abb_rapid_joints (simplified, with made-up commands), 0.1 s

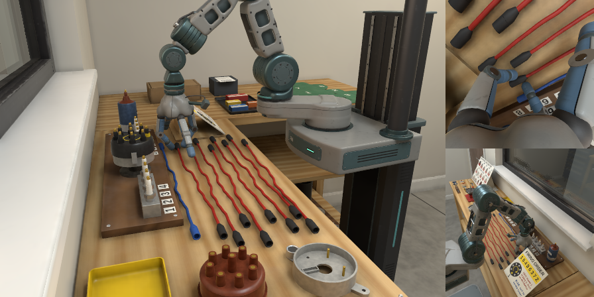R joints 30 -26 13 125 3 42 -11, 514 -117 880, 0 -4 -100, 100 8 -1, 19, tips 0 -19 158, 124 0 138, 0 19 158, -124 0 138. Torso joints 573. Base. Camera 755 963 1283, -32 -88 -36, -94 34 -2
MoveAbsJ [29.7,-25.6,13.3,125.2,2.7,41.5,-10.5], v10, fine, tool0;
g_MoveTo 18.5;
Set_thumb [0.0,-18.8,157.7];
Set_index [124.1,0.0,137.8];
Set_middle [0.0,18.7,157.5];
Set_ring [-124.1,0.0,137.8];
Set_torso [573.2];
Set_base [0.0,0.0,0.0];

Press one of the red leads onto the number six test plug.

MoveAbsJ [29.6,-25.5,14.3,125.3,2.6,40.4,-10.5], v40, fine, tool0;
Set_thumb [0.0,-18.8,157.8];
Set_index [124.4,0.0,137.5];
Set_middle [0.0,18.6,157.5];
Set_ring [-124.4,0.0,137.5];
